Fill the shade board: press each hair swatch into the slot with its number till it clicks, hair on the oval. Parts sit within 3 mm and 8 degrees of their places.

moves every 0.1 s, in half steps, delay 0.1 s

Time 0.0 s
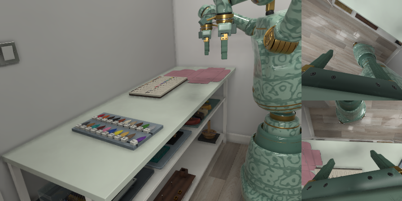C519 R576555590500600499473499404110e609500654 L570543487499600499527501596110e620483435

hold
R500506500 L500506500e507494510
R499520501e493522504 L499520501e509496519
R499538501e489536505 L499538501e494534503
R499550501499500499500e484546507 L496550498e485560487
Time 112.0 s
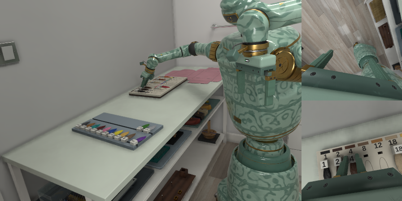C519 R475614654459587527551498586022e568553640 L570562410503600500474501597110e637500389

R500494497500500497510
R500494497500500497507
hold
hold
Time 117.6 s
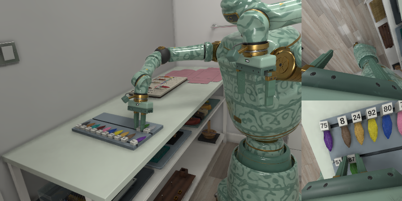C519 R475618487486597479419500558022e510547563 L570562410503600500474501597110e637500389

hold
hold
R501486501
R503468503
R502446514500502500500
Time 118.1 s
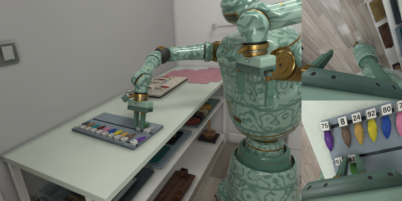C519 R475615487486597479419500558022e510545564 L569562410503600500474501597110e636500389

R502438534500506500500
R501456574500514500500
R500482610500520500500
R500496630500524497500
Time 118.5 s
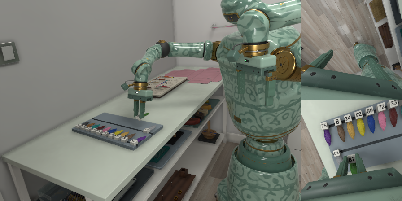C519 R475606501483597480424500565022e511539578 L570562410503600500474501597110e636500389

R500498630500524497500
R502500627501524499500
R504500629501524499500
R507500632500524500500
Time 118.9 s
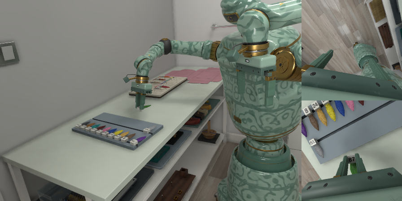C519 R475606528481597483437501577022e519539600 L570562410503600500474501597110e637500389

R509500632500526500500
R512498629501526499500e566502587
R514498628501526499500e570504580
R517498628501524499500e574514575
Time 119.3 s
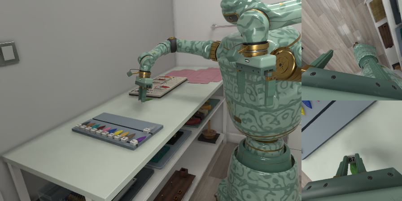C519 R477605556478597487452501588022e533541619 L570562410503600500474501597110e637500389

R521500629501524499500e578518567
R524500627500526500500
R526498627500526500500
R529500627501526499500
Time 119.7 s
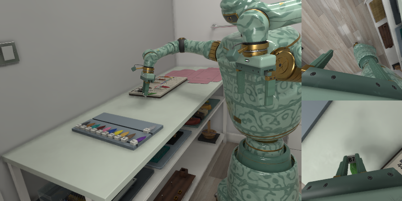C519 R482605582476597491469501595022e551546633 L570562410503600500474501597110e637500389

R532500627501526499500
R534500625501526499500
R536498625501526501500
R541498624500526500500
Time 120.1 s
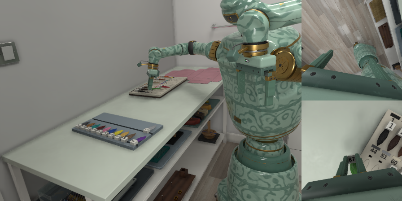C519 R489605609475597496487501599022e569553640 L570562410503600500474501597110e637500389

R544498621501526499500
R546500621501526499500e568530505
R549500622501526499500
R554500620500526500500
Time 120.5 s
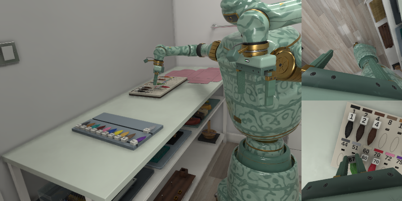C519 R499604634475597500506501600022e584558642 L570562410503600500474501597110e637500389

R556498620501526499500
R558498616503526500500e547510497
R561498616503526500500e544510497
R564498613500526500500e535508497
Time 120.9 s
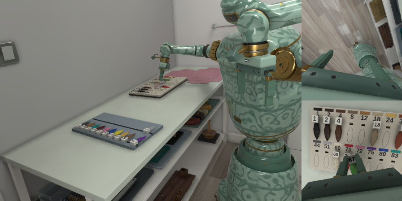C519 R511604658475597505524501597022e595561641 L570562410503600500474501597110e637500389

R566498613500526500500
R568498612501526499500
R569500611501526499500
R564504602503524500500e510498499
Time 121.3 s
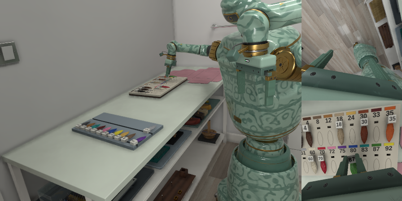C519 R525604682477597509542501591022e600560641 L570562410503600500474501597110e637500389

R557510589503520500500e500506500
R537518559501514499500e499504499
R516524529e499504499
R504516510e499506499
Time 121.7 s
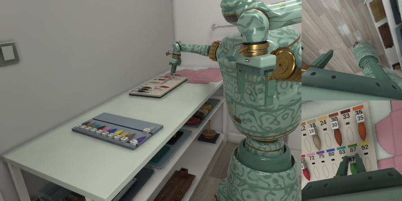C519 R534607694478597512551501586022e600561640 L570562410503600500474501597110e637500389

hold
hold
hold
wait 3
R503508500503502500500
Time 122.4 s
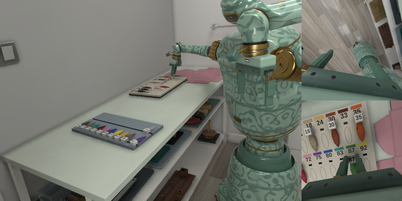C519 R534608695479597513551500586022e600561640 L570562410503600500474501597110e636500389

R506514497504502499500
R504516499
R501514499
R500512500
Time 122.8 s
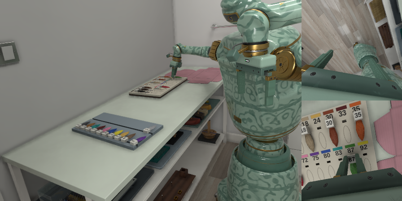C519 R534611694479597515552498585022e601563640 L570562410503600500474501597110e636500389

R500514500
R500516500
R500524500
R500526500
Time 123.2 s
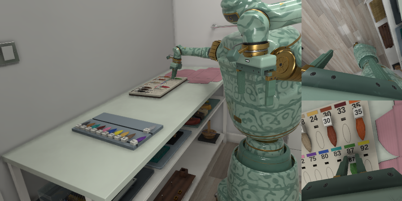C519 R535614694479597515552498585022e601564640 L570562410503600500475501597110e636500389

R500532500
R500534500
hold
hold
R500526500
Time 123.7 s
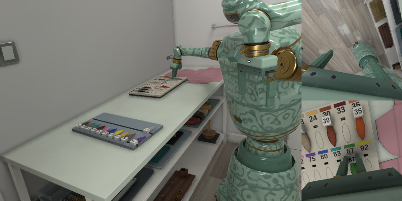C519 R535614694479597515552498585022e601564640 L570563409503600500475501597110e636500389

R500516500
R500506500
R500496500e500504500
R499494499
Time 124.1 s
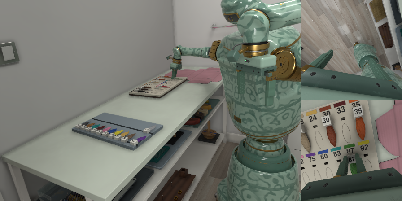C519 R535614694480597515552498585022e601564640 L570562410503600500474501597110e637500389

R499494499
hold
hold
R499494499500500500510
R500494500500500500507
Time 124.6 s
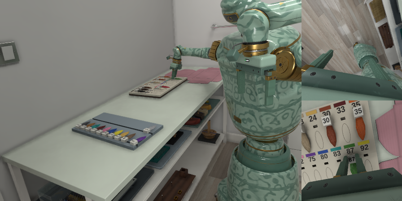C519 R535614695479597515552498585027e601564640 L570562410503600500474501597110e637500389

R503496500
R503488500
R500472497
R488456481500496500500
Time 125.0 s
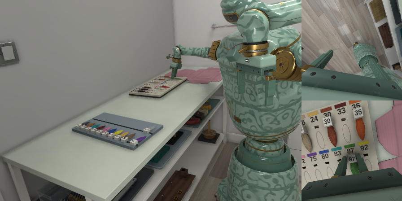C519 R535612694480597515552498585029e601562640 L570562410503600500474501597110e637500389

R474450461500490500500
R454466431500482500500e494494503
R437488408500478500500e490506501
R429500396500476500500e484508501
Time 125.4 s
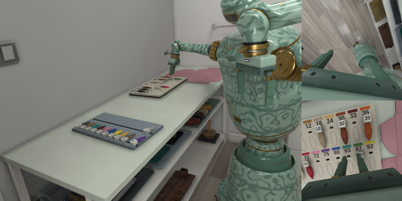C519 R527604684478597513544498590029e600561640 L570562410503600500474501597110e637500389

R431502395499474501500
R432504394497474500500
R432502391499474499500
R436502389500474500500e456498500
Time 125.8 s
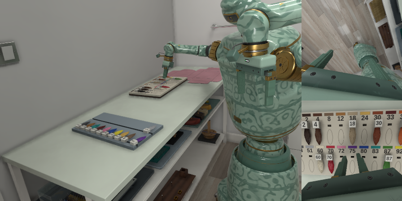C519 R512605662476597508527498596029e594559641 L570562410503600500474501597110e637500389

R441502388499474501500e455500502
R445500387499474501500e449490502
R448500384499474501500e445484500
R452500383499474501500e442486497
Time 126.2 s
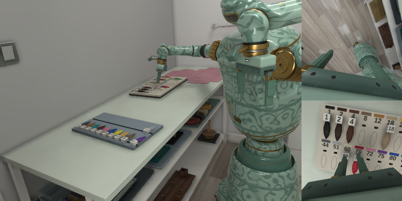C519 R499605638475597504508498600029e583558642 L570562410503600500474501597110e637500389

R455500383499474501500
R459500382500474500500
R463500380499474499500
R466500377499474499500
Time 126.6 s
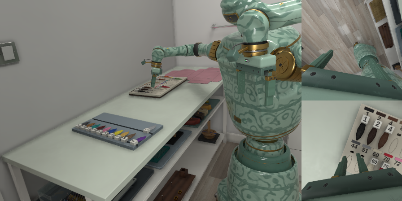C519 R490606612475597499489498599029e569552640 L570562410503600500474501597110e637500389

R469500378499474501500
R475500375499474501500
R478500375499476501500e417466463
R482500374500476500500
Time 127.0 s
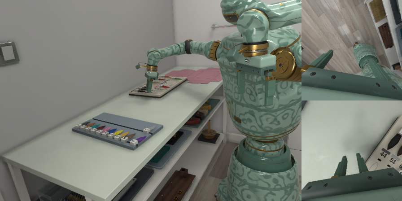C519 R484606586476597494471499596029e551546633 L570562410503600500474501597110e637500389

R485498377500474500500
R489500375497474500500
R492500375499476501500
R498500373499476501500
